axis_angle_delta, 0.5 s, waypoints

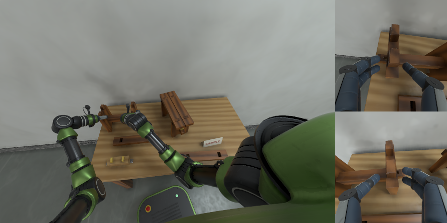R 657 28 939, 76 -18 -62, -22 -98 2, 47, tips 0 -33 145, 12 32 146, -12 31 146. L 704 235 934, 67 -17 -72, -23 -97 2, 48, tips 0 33 145, 12 -31 146, -12 -31 146. Base. Camera 106 -25 1578, 59 -22 -78, -35 -94 0

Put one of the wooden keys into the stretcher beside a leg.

right position: -2.9 0.7 2.4; rotation: -0.96 0.22 -0.15 0.4; thumb: 0.0 0.0 0.0; index: 0.0 0.0 0.1; middle: 0.0 0.1 0.1
left position: -10.2 0.5 -0.3; rotation: 0.00 0.59 0.81 29.3; gripper: 4.8; thumb: 0.0 0.0 0.0; index: 0.0 0.0 0.0; middle: 0.0 0.0 0.0
base: 0.0 -0.1 0.0
